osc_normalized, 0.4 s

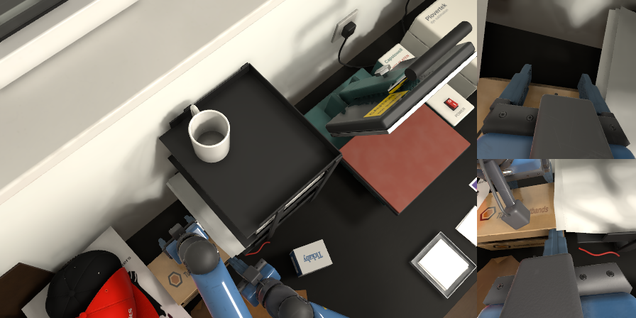R 657 29 806, 82 9 -56, 11 -99 0, 0. L 817 92 790, 55 2 -83, 3 -100 0, 80. Camera 555 106 1891, 26 -23 -94, -66 -76 0

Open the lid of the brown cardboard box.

[0.003, 0.003, 0.008, -0.005, -0.011, 0.009, 1.00, 0.010, 0.005, 0.029, 0.000, 0.000, 0.000, -0.70]
